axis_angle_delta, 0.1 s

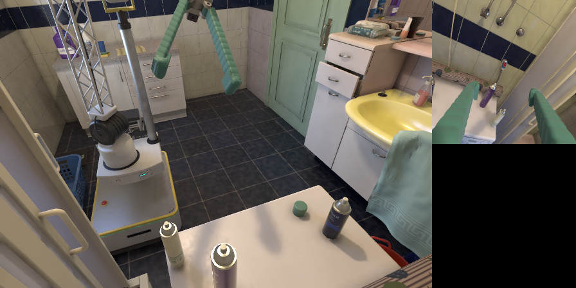R 712 372 430, 87 -23 -44, -6 -93 37, 145. Camera 1214 268 619, -77 21 -60, 29 95 -4

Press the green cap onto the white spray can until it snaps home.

position: 1.5 3.5 -3.9; rotation: 0.38 0.70 0.60 6.6; gripper: 10.5
